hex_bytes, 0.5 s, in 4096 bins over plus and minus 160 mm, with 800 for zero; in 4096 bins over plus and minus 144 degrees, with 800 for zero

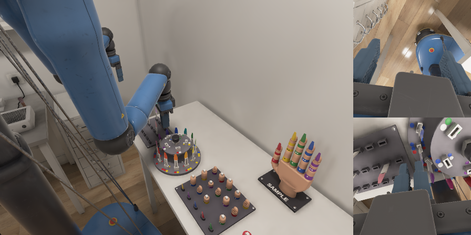R -75 517 689, 0 100 0, 37 0 -93, 10. L -370 461 1067, 0 100 0, 76 0 -65, 94. Base. Camera 634, -3 58 81, 100 5 0

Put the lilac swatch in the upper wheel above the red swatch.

80F25A7FD7FC801AD5CE5800800800800800800000800800800
